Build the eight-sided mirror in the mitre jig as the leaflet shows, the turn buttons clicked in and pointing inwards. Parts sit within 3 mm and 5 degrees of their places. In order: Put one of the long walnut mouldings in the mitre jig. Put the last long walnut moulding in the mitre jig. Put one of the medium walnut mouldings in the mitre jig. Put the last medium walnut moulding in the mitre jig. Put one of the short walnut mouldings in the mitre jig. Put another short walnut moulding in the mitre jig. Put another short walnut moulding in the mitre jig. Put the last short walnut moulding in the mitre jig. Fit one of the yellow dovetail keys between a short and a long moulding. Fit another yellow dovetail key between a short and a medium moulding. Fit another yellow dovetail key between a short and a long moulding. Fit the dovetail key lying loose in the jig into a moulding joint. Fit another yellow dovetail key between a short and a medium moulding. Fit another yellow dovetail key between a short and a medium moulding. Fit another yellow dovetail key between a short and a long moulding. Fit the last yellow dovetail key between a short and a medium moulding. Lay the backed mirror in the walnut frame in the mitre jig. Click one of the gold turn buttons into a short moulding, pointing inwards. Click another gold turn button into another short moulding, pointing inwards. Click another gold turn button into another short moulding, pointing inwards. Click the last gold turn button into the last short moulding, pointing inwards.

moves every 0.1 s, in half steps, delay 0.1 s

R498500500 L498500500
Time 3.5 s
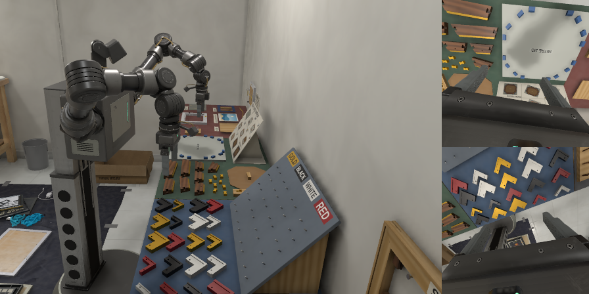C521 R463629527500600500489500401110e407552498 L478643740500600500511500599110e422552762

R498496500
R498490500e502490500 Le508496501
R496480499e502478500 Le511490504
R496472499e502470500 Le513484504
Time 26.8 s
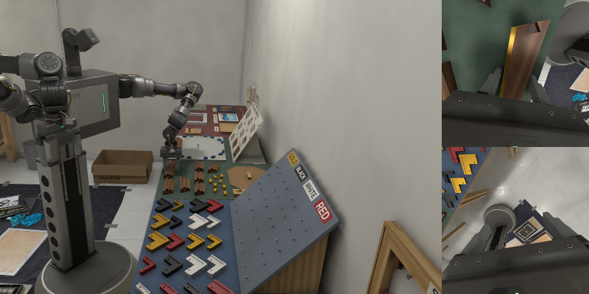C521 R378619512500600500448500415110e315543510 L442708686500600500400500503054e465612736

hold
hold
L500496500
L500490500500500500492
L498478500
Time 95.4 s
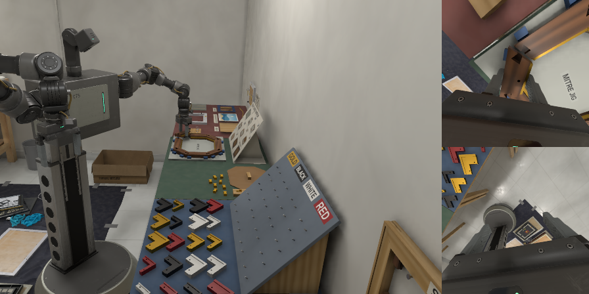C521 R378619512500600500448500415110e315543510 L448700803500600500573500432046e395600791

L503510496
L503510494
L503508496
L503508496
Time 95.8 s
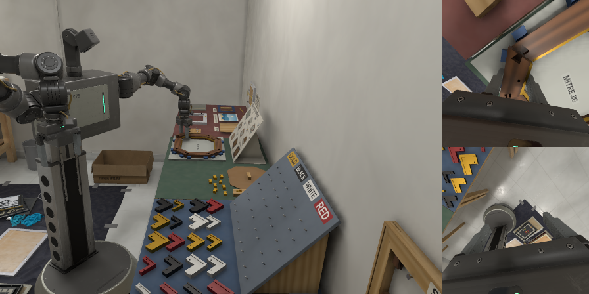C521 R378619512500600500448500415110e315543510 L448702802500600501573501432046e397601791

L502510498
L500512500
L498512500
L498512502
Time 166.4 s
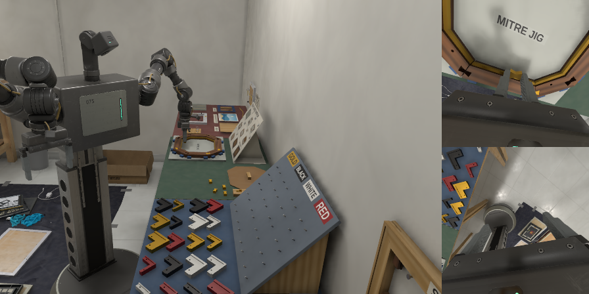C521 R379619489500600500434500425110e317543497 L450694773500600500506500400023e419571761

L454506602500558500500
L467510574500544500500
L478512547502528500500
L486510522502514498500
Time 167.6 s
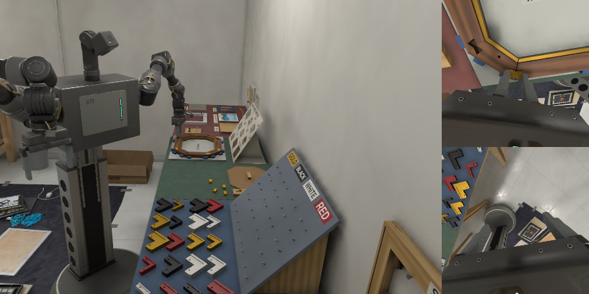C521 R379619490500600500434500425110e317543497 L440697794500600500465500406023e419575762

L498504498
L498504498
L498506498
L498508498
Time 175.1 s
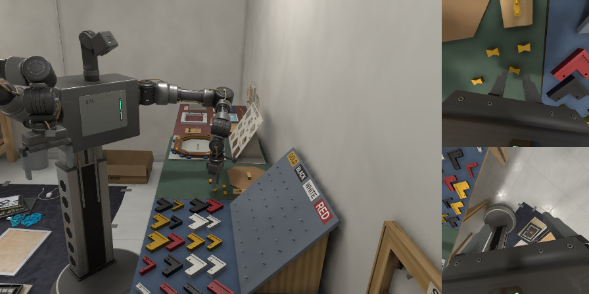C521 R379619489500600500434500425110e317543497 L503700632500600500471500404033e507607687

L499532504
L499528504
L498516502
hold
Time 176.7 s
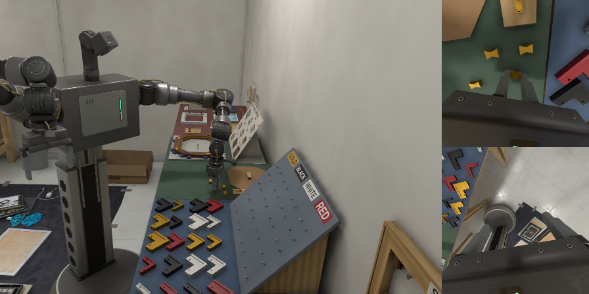C521 R379619489500600500434500425110e317543497 L502702633500600500472500404023e506607689

L461460587500462500500
L453476610500452500500
L449490619500450500500
L447500621500448500500
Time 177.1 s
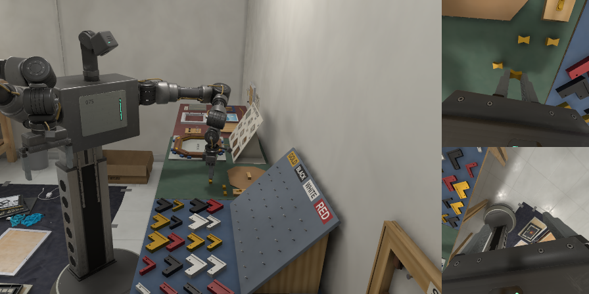C521 R379619489500600500434500425110e317543497 L494694651500600500500500400023e499604711

L447500621500448500500
L447500621502448502500
L447500621502448502500
L445500622500448500500
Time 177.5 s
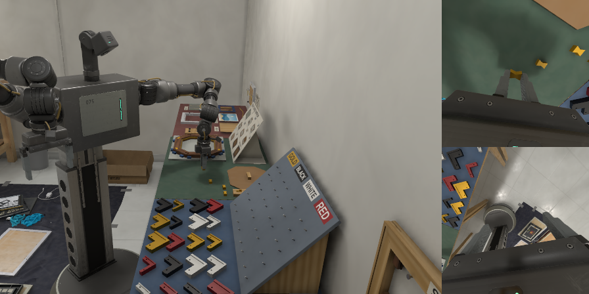C521 R379619489500600500434500425110e317543497 L484694677500600500538500407023e482602736

Re506500499 L447500623500448500500e374480609
L447500621500448500500e362482598
L448500617500448500500e354482583
L447500621502448500500e349476568
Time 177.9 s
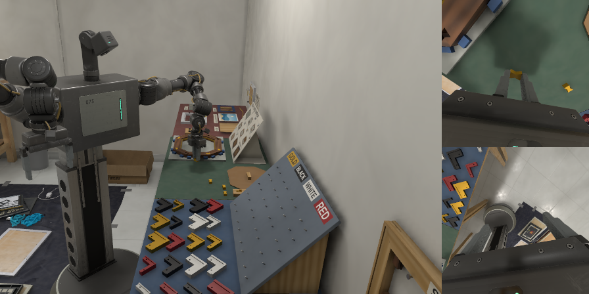C521 R379619489500600500434500425110e317543497 L472695702500600500570500428023e453598757

L447500619502448500500e347478553
L454500604500456500500
L461504587500464500500
L474510560502474500500
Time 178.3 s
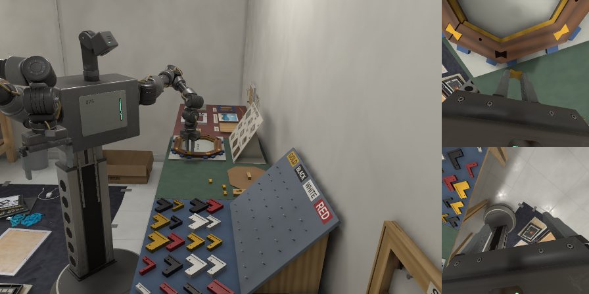C521 R379619489500600500434500425110e317543497 L461695727500600499591500459023e425593765

L486512532502486498500
L494508513500494498500
L497504504500498500500
hold
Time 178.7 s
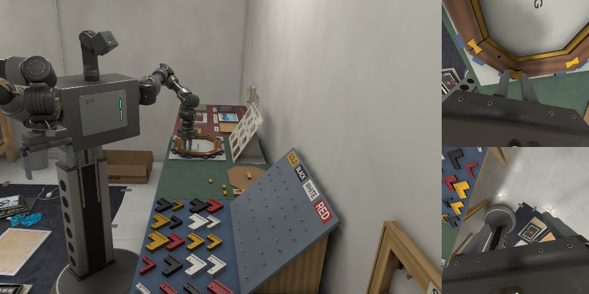C521 R379619489500600500434500425110e317543497 L460697732500600500594500466023e420594765

hold
L496500497
hold
L496502497
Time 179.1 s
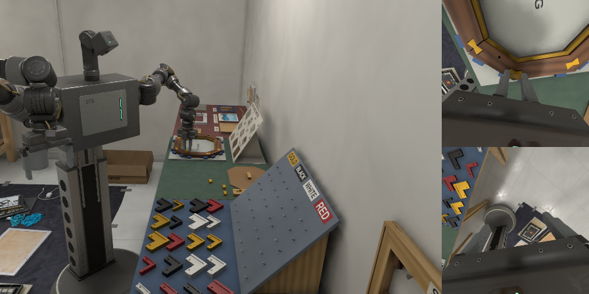C521 R379619489500600500434500425110e317543497 L460697732500600500594500466023e421594765

L498502500
L498502500
hold
hold
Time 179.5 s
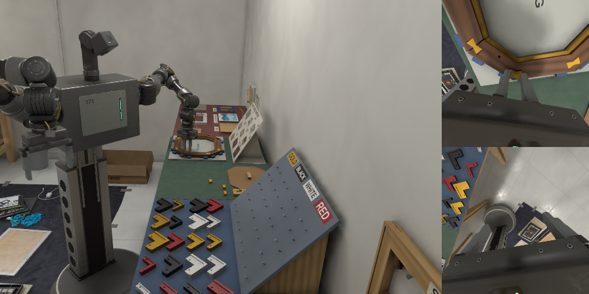C521 R379619489500600500434500425110e317543497 L460697731500600500594500466023e421594765

hold
L498500502
hold
L498500502
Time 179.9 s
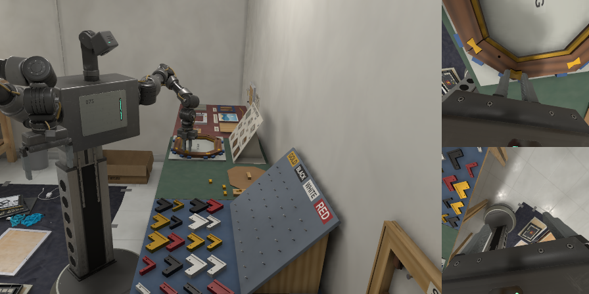C521 R379619489500600500434500425110e317543497 L460697732500600500594500466023e421594765

hold
hold
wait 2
L498502502
hold
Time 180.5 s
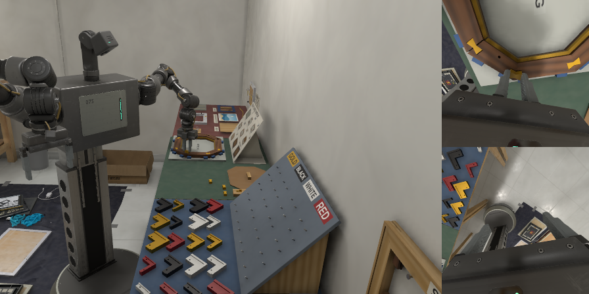C521 R379619489500600500434500425110e317543497 L460698732500600500594500466023e421594765

L498504502
L498504500
L498506500
L498506500
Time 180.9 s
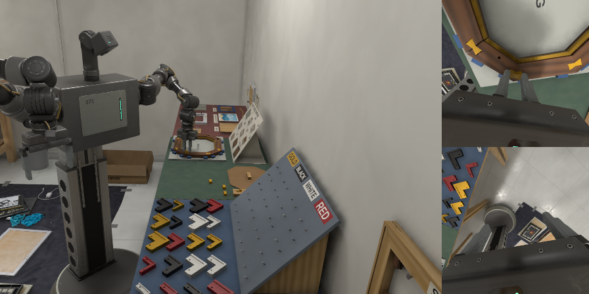C521 R379619489500600500434500425110e317543497 L460699732500600500594500466023e421595765

L498506500
L498506500
L498506500
L498506502
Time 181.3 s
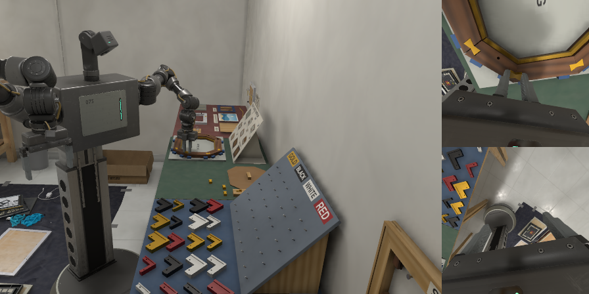C521 R379619489500600500434500425110e317543497 L460700732500600500594500466023e421596765

hold
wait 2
L498498500500500500510
hold
L498500500
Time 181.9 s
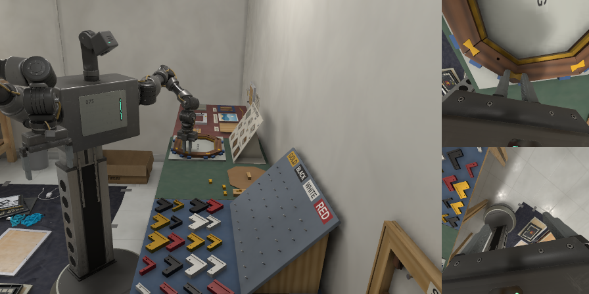C521 R379619489500600500434500425110e317543497 L460700732500600500594500466023e422596765

hold
hold
hold
hold
hold
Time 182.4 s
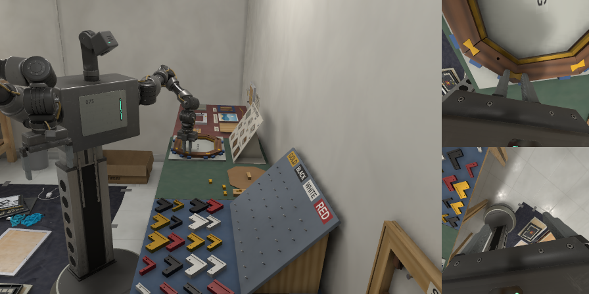C521 R379619489500600500434500425110e317543497 L460700732500600500594500466033e422596765

L498496502e498506502
Re502496498 L498488502e494500501
L502482488500504498500e506494499
L511476469500512500500
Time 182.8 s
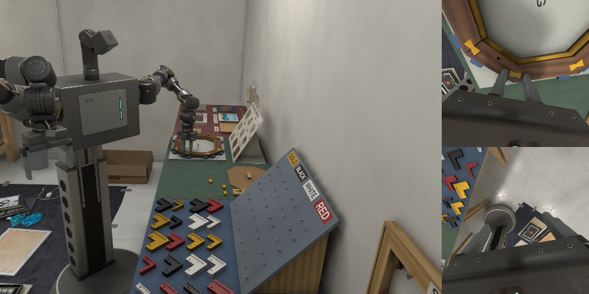C521 R379619489500600500433500425110e317542497 L460699732500600500594500465033e421595765

L528476442500524500500
L541484412500536500500
L549494391500544500500e640520465
L552498383500548500500e655526449
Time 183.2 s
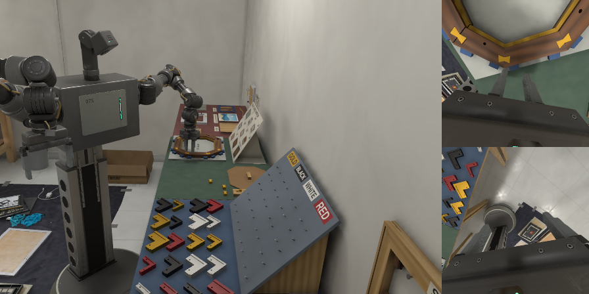C521 R379619490500600500434500425110e317543497 L467695718500600500585500447033e442596761

L555498381500548500500e654526431
L553498381500548500500
L553498381500548500500
L554500383500548500500
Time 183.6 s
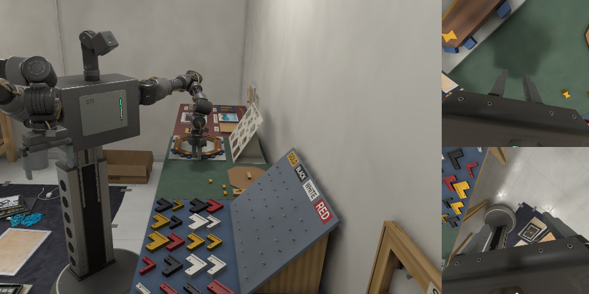C521 R379619489500600500434500425110e317543497 L479695693500600500561500421033e473601744

L554500385498548500500
L554502385498548500500
L548506395500544500500
L542512408500538500500e561508405
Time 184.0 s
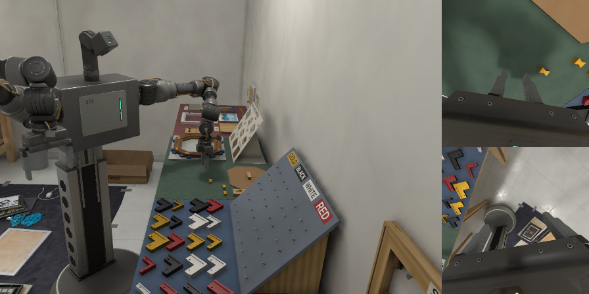C521 R379619489500600500434500425110e317543498 L491695669500600500530500405033e493604722

L527520434500528500500e540504430
L514524466498514498500
L504520490498506498500
L500512500
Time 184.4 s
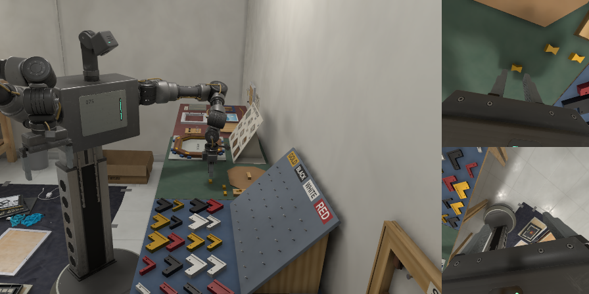C521 R379620489500600500434500425110e317543497 L496699656500600500514500401033e499605712

hold
hold
hold
L498498500
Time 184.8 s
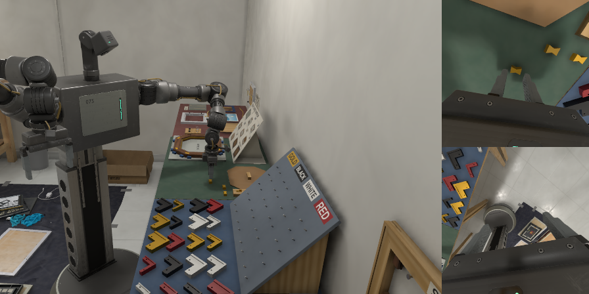C521 R379619489500600500434500425110e317543497 L496700657500600500513500401033e499606712

hold
L498498500
L498498500
hold
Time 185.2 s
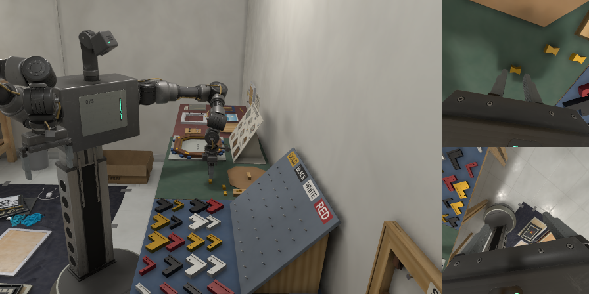C521 R379619489500600500434500425110e317543497 L496700656500600500513500401033e499606712

hold
L498514502
L500526502
L500532502
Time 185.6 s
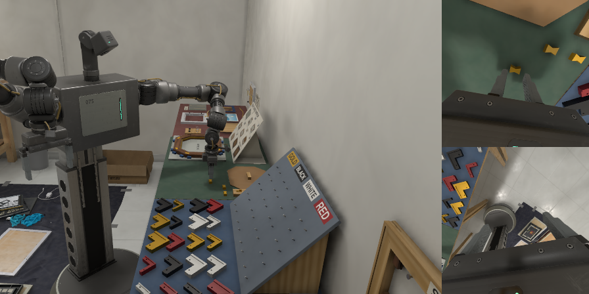C521 R379619489500600500434500425110e317543497 L496702656500600500513500401033e499607711

L500528502
L498516500
L496506499
hold
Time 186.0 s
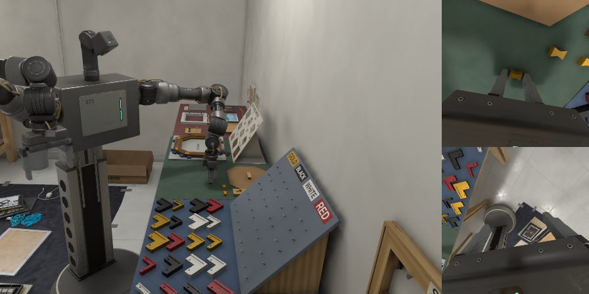C521 R379619489500600500434500425110e317543497 L496707657500600500513500401033e499608710

hold
L500500500500500500487
hold
hold
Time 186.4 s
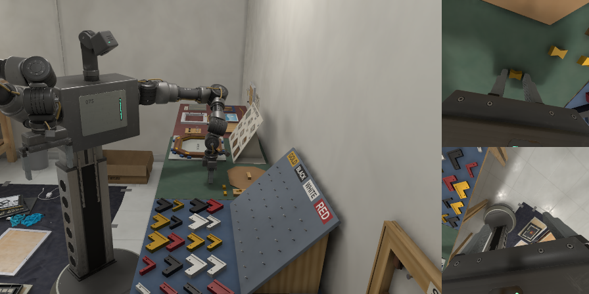C521 R379619489500600500434500425110e317543497 L496707656500600500513500401025e499609710

L498498502
hold
L498492500
L498484500
L497468508500498500500
